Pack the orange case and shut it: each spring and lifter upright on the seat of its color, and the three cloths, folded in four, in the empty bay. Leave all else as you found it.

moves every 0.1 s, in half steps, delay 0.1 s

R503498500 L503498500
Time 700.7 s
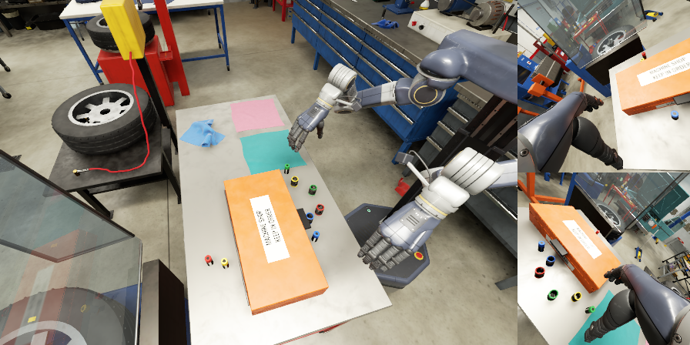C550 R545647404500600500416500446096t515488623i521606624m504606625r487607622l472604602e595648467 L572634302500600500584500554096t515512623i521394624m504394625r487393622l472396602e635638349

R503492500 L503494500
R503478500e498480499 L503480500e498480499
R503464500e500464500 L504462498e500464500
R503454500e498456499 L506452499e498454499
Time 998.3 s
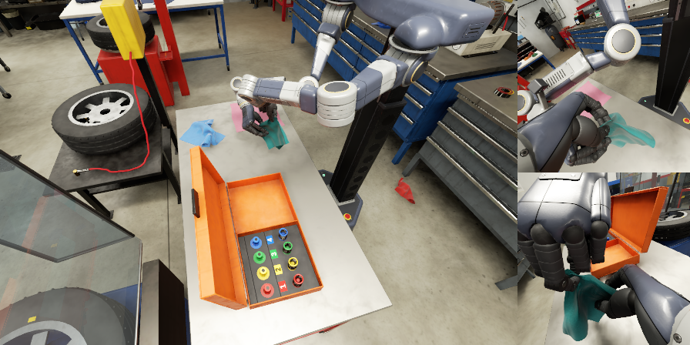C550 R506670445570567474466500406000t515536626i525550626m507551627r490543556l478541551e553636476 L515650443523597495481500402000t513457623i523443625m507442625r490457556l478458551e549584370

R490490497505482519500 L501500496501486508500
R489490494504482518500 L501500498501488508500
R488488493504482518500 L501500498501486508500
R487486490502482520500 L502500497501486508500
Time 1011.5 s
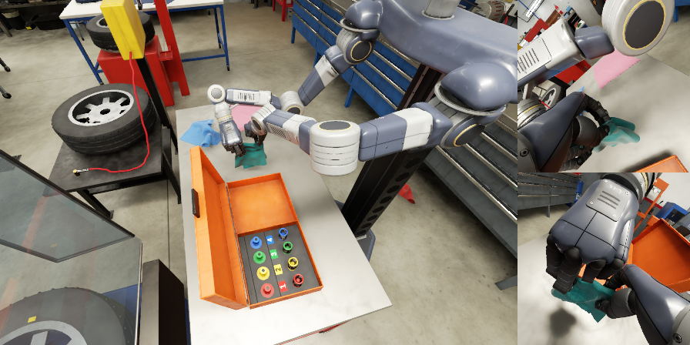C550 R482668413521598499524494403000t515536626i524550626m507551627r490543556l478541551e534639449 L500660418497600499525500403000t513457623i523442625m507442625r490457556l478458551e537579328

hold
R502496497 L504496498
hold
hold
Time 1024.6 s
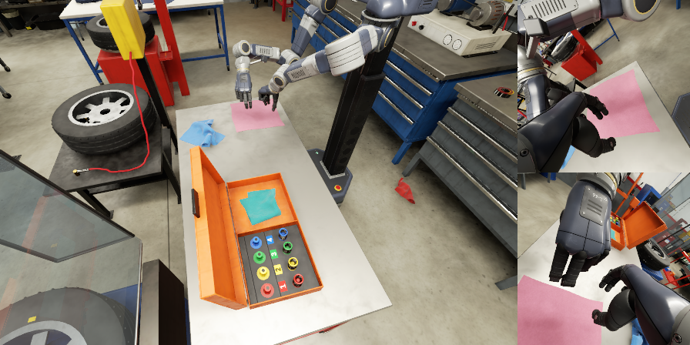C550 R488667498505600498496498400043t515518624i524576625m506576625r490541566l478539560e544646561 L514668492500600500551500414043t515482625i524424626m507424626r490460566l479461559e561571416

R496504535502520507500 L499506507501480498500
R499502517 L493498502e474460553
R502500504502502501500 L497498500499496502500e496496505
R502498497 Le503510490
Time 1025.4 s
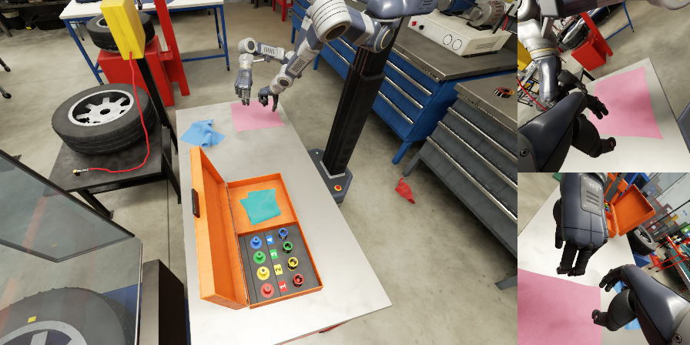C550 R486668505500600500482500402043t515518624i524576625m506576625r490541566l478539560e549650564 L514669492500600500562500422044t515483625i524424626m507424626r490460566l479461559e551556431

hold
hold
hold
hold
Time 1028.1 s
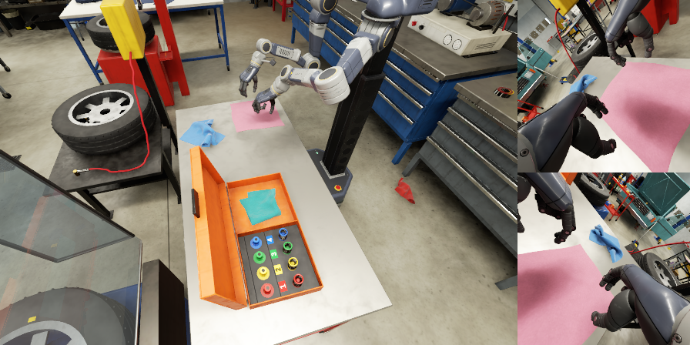C550 R488678537500600499421499439049t514515624i524579625m506579625r490541566l478539560e575657575 L507678495501600500598500479049t514485625i524421626m507421626r490460566l479461559e560599418

R506524525500534500500 L486524505499470502500e489542527
R508526522500534500500 L488526503499468502500e491544528
R508526519500534503500 L488524503500468503500e489538530
R506526518500534503500 L490524503502468501500
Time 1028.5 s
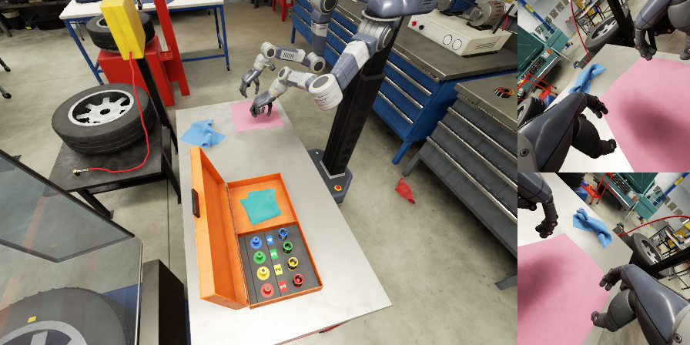C550 R490683543500600499408499462049t514515624i524579625m506579625r490541566l478539560e582657577 L504684495500600500600501503049t514485625i524421626m507421626r490460566l479461559e558609424

R506528515500530500500 L490528503500474500500
R507540513500520500500 L492540504499484502500
R504546511500510500500 L493546502499494502500
R504542508 L497540500500498500500
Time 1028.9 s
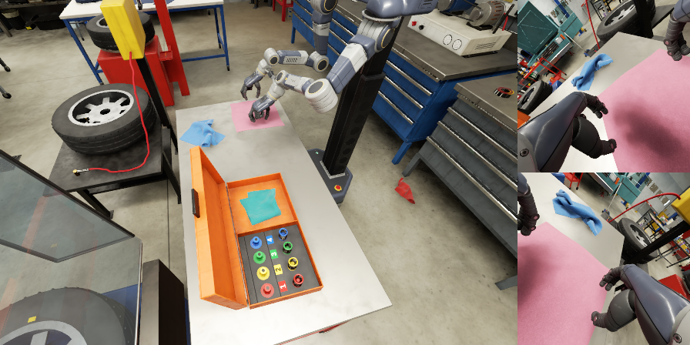C550 R491691546499600499402499480049t514515624i524579625m506579625r490541566l478539560e587657580 L502691496499600500598501519049t514485625i524421626m507421626r490460566l479461559e556616430

R502530504 L500528500e498508509
R503514500 L502514501
R503502500
hold
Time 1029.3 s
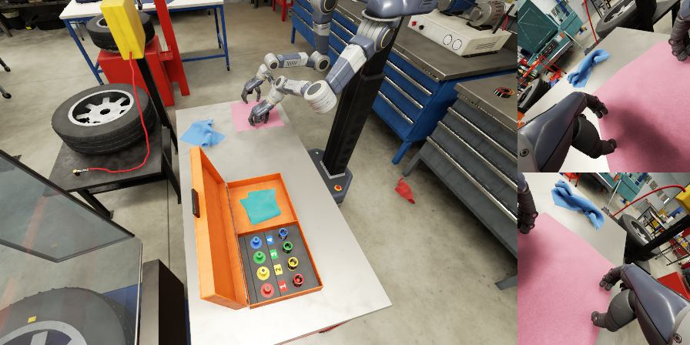C550 R491697546499600499402499481049t514515624i524579625m506579625r490541566l478539560e589657580 L501697496499600500598501520049t514485625i524421626m507421626r490460566l479461559e556619432

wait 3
L503498500
R501498498
L501498498
hold
hold
R502500501
R502502501 L502502501
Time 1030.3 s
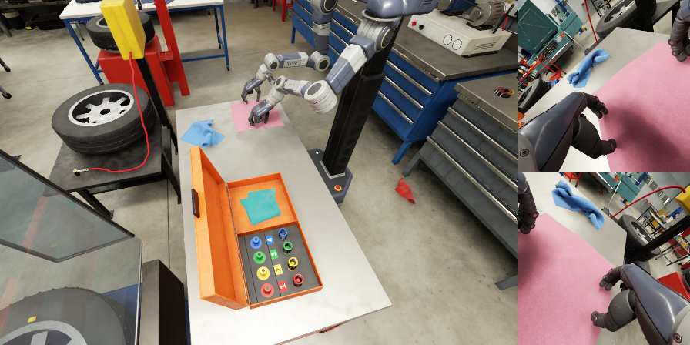C550 R491696546499600499402499480049t514515624i524579625m506579625r490541566l478539560e589657580 L501696496499600500598501520049t514485625i524421626m507421626r490460566l479461559e557619432

R502504501 L500504500
R502506501 L500504500
R503506500 L502504501
R503506500 L503504500
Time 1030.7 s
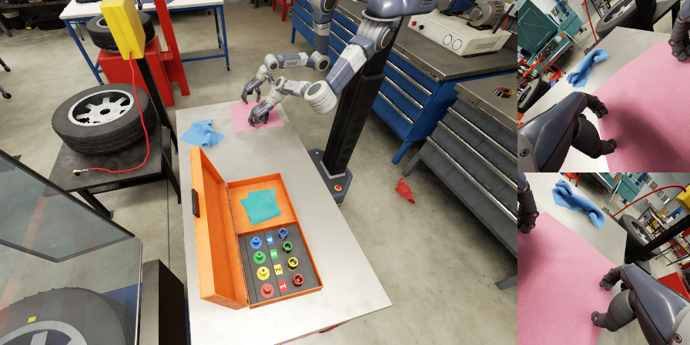C550 R491698546499600499402499481049t514515624i524579625m506579625r490541566l478539560e589657580 L501697496499600500598501520049t514485625i524421626m507421626r490460566l479461559e557619432

R503506500 L503502500
R502504501 L503502500
R502504501t501500500 L502504501
L500504500
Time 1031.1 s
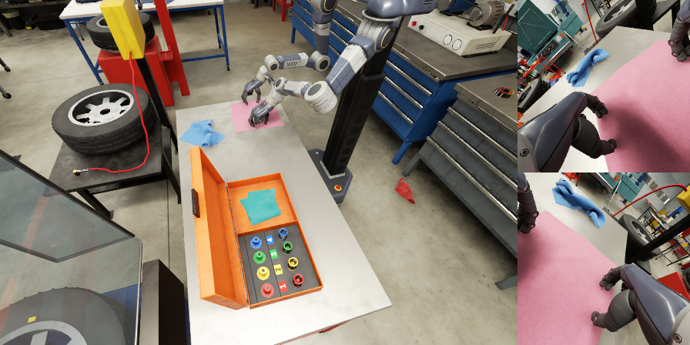C550 R491698546499600499402499480049t514515624i524579625m506579625r490541566l478539560e589657581 L501698496499600500598501520049t514485625i524421626m507421626r490460566l479461559e557620432

R502506501t501502500i500498500m500498500 L502504501t501498500i500502500m500501500
Rt501506500i500497500m500497500l501500499 L502504501t501494499m500503499
Rt501514499i500494500m500494499r500500497l501500497 Lt501488499i500505500m500505499r500500498l500499498
Rt502520497i499492499m500491498 Lt501485498i499507499m500507498r500500497l501500497
Ri499492499m500492498r500500497 L502504501t501488498m500506499
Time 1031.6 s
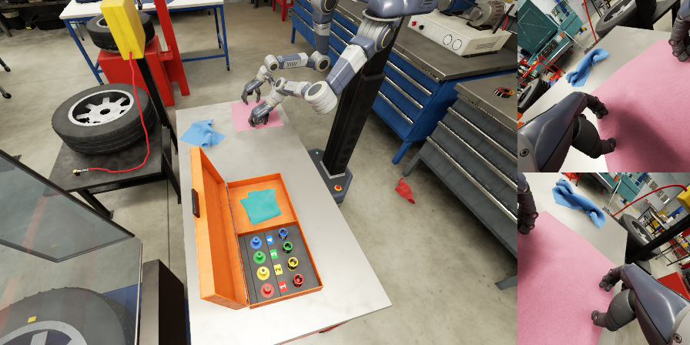C550 R491698546499600499402499480043t515518624i524576625m506576625r490541565l479539559e589657580 L501698496499600500598501520043t515481624i524423626m507424625r490460565l479461559e557620433

Rt501508498m500494499r500500497l501500497 Lt501492498i500506499m500506499r500500497l501499497
Rt499500501i500497500 Lt500498500i500503500m500503500r500500497l501500498
R504504501t499496502m500499501r500500497 Lt500502501m500501501l500500498
R504506501t499495502m500501501r500500497l500500498 L504504501t499503501r500500497l500500498
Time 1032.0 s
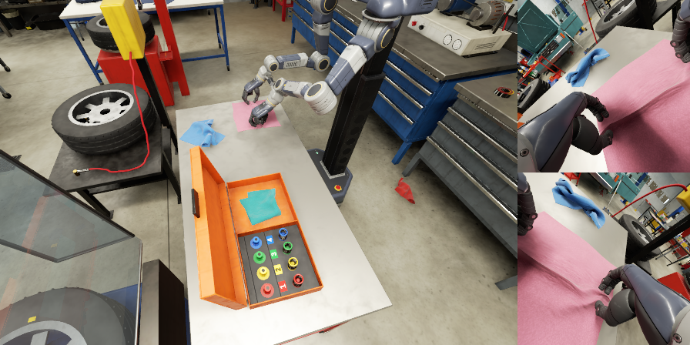C550 R490699546499600499402499480020t516533622i523569624m506568623r490541561l479539555e589657580 L500699496499600500598501520024t516470622i523430624m507431624r490460561l479460555e557620433

Rm500500501r500501498l500501499 Lt500503501r499499498
Rr499501500 Lr499499500l500499500
Rt500495502i501500501m500501501l500500501 Lt500504501
Rt499492502i501503501m500503501r500499503l500500503 Lt500506502i500498501m500498501r500500503l500500502
Rt499489502i501505501m500505501r500497504l500499503 Lt499508502i501497501m500496501r500500504l501502503
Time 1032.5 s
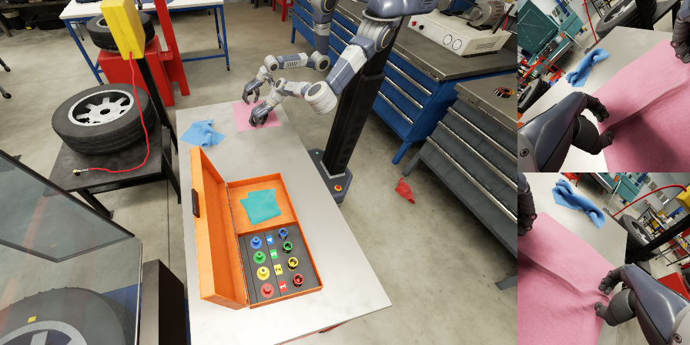C550 R490699546499600499402498481021t516531623i523568625m506568625r490541560l479540554e589657580 L501699496499600500598501520026t515472623i523430625m507431624r490459560l479460554e557620433

Ri500505500m500505500 Lm500496501r500500504l501502503
Rt500489501i500504500m500505500r500500502l500500502 Lt500508501i501497500m500496501r500499503l501501503
R503508502t500490501r500500502l500500502 Lt500508500r500500502l500500502
Rt500490500m500501500 Lt500508500m499497500r500500502
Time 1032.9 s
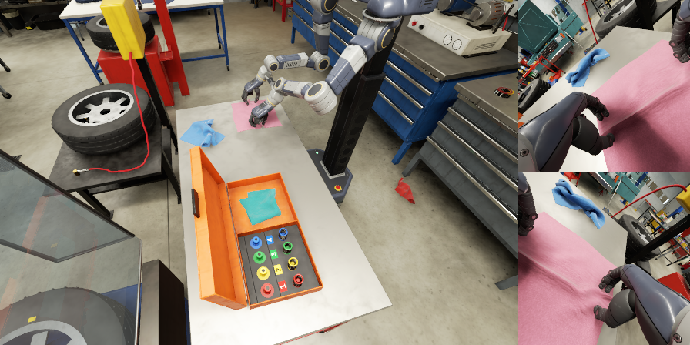C550 R490698546499600499402499480034t515525624i524573625m506573625r490539563l478539557e589657580 L501698496499600500598501520033t515476624i524427626m507428625r490459564l479462558e557620433

Rt500495501i500498500m500498500r500501502l500500502 Lt500503500i500502500m499500500r500501502l500499501
Rt500505500 L504504501t501493500i499503500m500503500r500501500
Rt501515498i499494499m500495499r500501499l501500499 Lt501484498i499507499m500507499r500500498l500499498
Rt502523494i499491498m500492497r500500497l501500497 L503506500t502477495i499510498m500510497r500500497
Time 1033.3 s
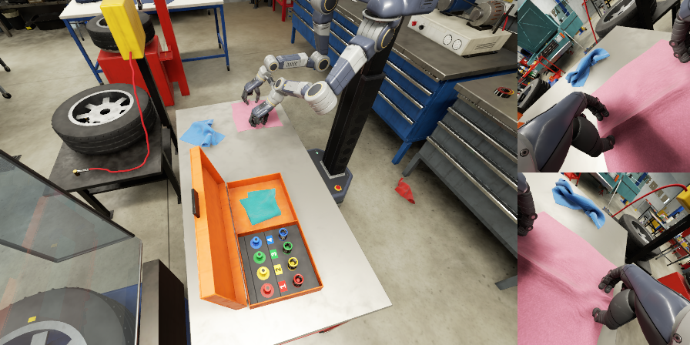C550 R490698546499600499402499481035t515522624i524572625m506572625r490540566l478539559e588657580 L501698496499600500598501520033t515477624i524428625m506429625r490460566l479461559e557620433

Rt502522494i499490498m500491497r500500497 Lt502480495i499510498m500509497r500500497l501500497
Ri499492499m500493499r500500497l501500497 Lt501490497m500506499r500500497l501499498
Rt500504500i500496500r500500497 L504504501t500501501i500502500m500501501r500500497l501499498
R506506502t499496502i500500501m500500501l501501498 Lt499507503i500499501r500500497l500500498
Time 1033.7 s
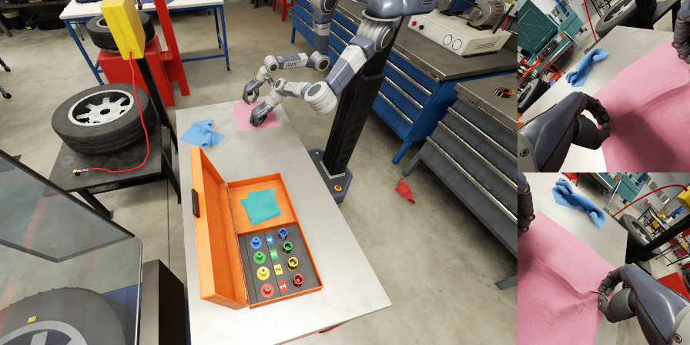C550 R490699546499600499402499480003t517545619i523562623m506563622r490540562l479539556e589657580 L500699496499600500598501520002t517456619i523439623m506439623r490460562l479460556e557620433

Rt499494503m500501501r500500497l500500498 L504504501t499508503m500499501r500500497l500500498
R503508502t499493503i500501501l500500498 Li501498501m500499501l500500498
Rm500501501 Lt499506502m500499501r500499499
Rt500495502i501502501m500501501r500501500 Lt499507502m500498501r500499501l500500501
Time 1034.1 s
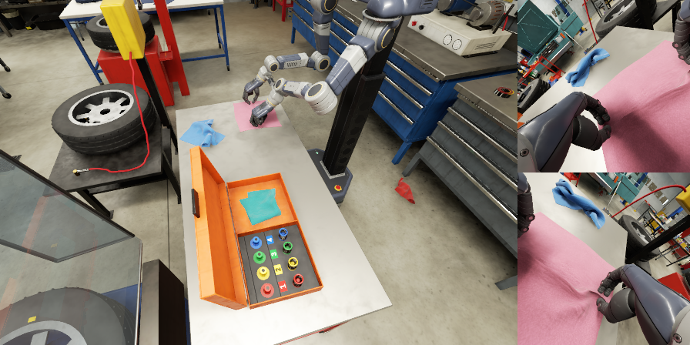C550 R490699546498600499402498480008t516539622i523561624m506563623r490540559l479540553e589657581 L501699496499600500598501520007t516460621i523439624m506438624r490460559l479460553e557620433

Rt500492502i501504501m500502501r500500504l500500502 Lt499510503i500496501m500497501r500500503
Rt499489502i501505501m500503501l500499505 Lt499512503i500495501m500495501r500500504l500501506
Rt499488502i501505501m500503501r499502505 Lt499513503r500500502l500501505
Rt499488502i500505501m500503501r499501504 L504508501t499514503i501495501m500495501r500500502
Rt500493502i500501501m500500501l500500502 L504508501t499510503i501499501m500499501r500500504l500500502
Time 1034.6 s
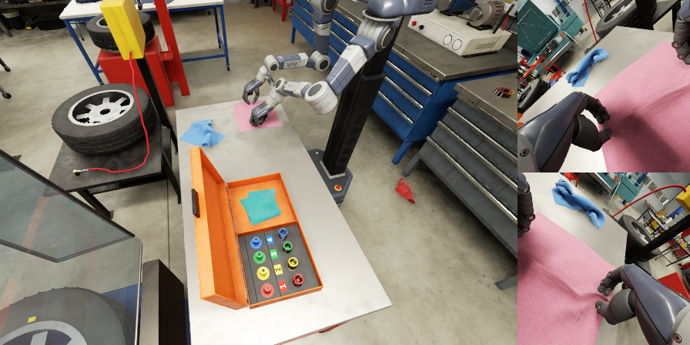C550 R490699546498600499402498480016t515534623i524564624m506565624r490540563l479539557e589657580 L500699496499600500598501520013t516464622i523435625m506435624r490459562l478461558e557620433

Rt500501500 L504506501t500503501r500500503
R506510502t501510498i499495499m500496499r500500498l500501499 Lt500496499i499503499m500503499r499500500l501500499
Rt502518495i499492498m500492497r500500497l501501497 Lt501491498i499506498m500506498r500500497l501500497
R504508501t502517495i499492498m500492497 L504506501t501491498
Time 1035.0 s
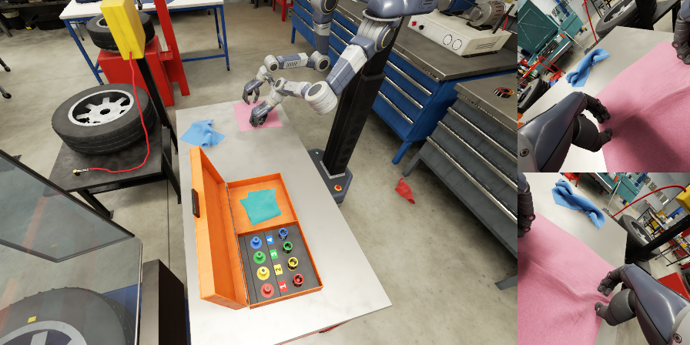C550 R490699546498600499402498481017t515533623i523565625m506565625r490541565l478539559e589657580 L500698496499600500598501520015t515465623i524435625m506435625r490460565l478461559e557620433

Rt502513495i499494498m500494497r500500497l501501498 Lt501487496i499507498m500507498r500500497l501500497
R503506502t501509497i499495499m499495499r500500497l501501498 Lt501488496i499507499m500506498r500500497
R503508502l500500498 Lt501490496i499506499m500505498l500500498
Rt501509497i500494499r500501497l500500498 L504504501t501493498i499505499m500504499r500500497l500500498
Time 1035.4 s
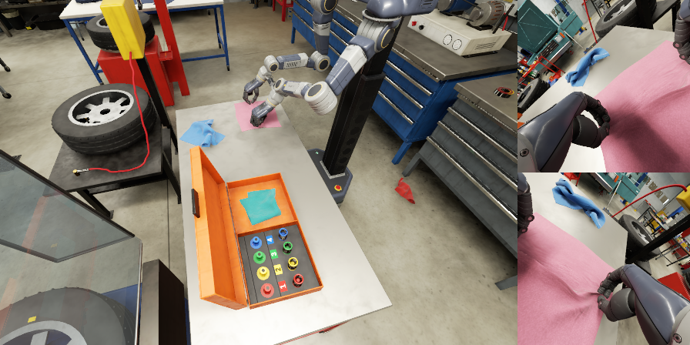C550 R490699546498600499402498480000t516544620i523559623m506560623r490541561l479540555e589657581 L501699496499600500598501520000t516452619i523442623m506443622r490460561l479461556e557621433

Rt501510496m500494498l500500498 L504506501t501496499i500504499l500500498
R500500500500500500500t501509497r500501497l500501498 L500500500500500500500t499513505i501495502m500494503r500500506l500500505
Ri499494498l500501498 Lt499506503i500499501m500498502r500500506l500500505
Rt501510496i499493498m500494498r500501498 Lt500497499i500503500m500502500r500499502l500500502
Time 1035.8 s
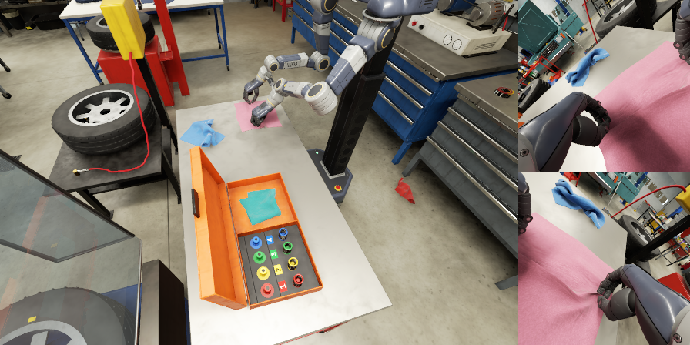C550 R490699546498600499402498480000t516544621i523559624m506559624r490541558l478540553e589657581 L501699496499600500598501520000t516453620i523443624m506444623r490460560l479461555e557621433

Rm500493498l500501499 Lt501488495i499505499m500507498r500500497l501500497
Rr500501499 Lt501488496i499505499r500500497l501500497
Rt500508497i499494498m500495498r500501499 Lt499513504i501495502m500495503r500500502l500500502
Rt500506498i499495498 Lt499516504i501493502m500492503r500500502l500501503
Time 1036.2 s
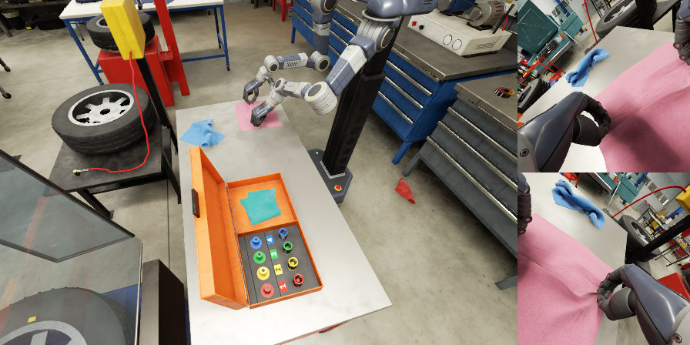C550 R490699546498600499402498480000t516544621i523559624m506558624r490542557l478542551e589657580 L500699496498600500598501520000t516453621i523444624m506445623r491460561l479461556e557621433

R502500501501500496500t500502499i499497499m500498499r500500501l501499501 L502500501501500496500i502491502m500493502l500500502
R500500500501500493500t499494501i500501500m500502500r500499504l501498503 L500502500501500493500r500500502l500500502
R496500499502500491500t499486503i501506501m500507501r500499506l501497506 L497502500502500491500t500512501i501489501m500492501
R494500501502500491500i501505501m500506501r500499505l501498507 L496502499502500491500i501491501
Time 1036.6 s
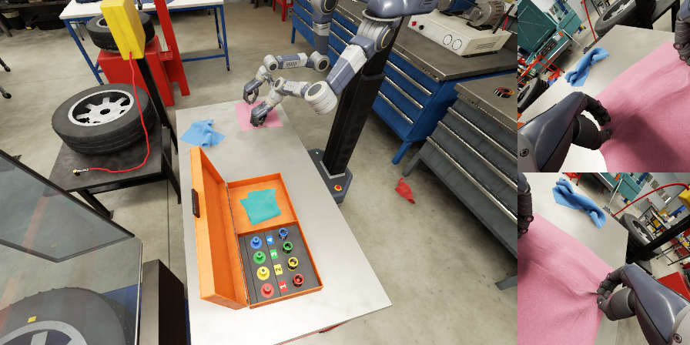C550 R490699546501600499402501480001t516543621i523559624m506558624r490542557l478541552e587657580 L500698496501600500598499520011t515466624i524439625m506440625r491460564l479461558e557620433

R494500501501500493500t499487502i501510501m500510501l500499505 L494502498502500491500t501511500i500488500m500489500r499500501
R496500499502500494500t500494501m500507501r500500502 L494502498501500493500
R496500499t500493500i500512501m500511501r500500502 L496502499t500506500i500489500m500490500
R497502498t500497500 L496502499i500489500m500491500
